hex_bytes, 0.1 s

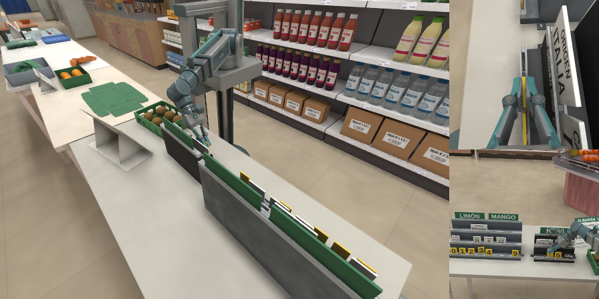R -90 506 650, 43 76 -49, -75 0 -66, 4. Camera 594, -2 64 77, 100 3 0

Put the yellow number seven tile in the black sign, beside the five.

7DE7FF828800800800FFF
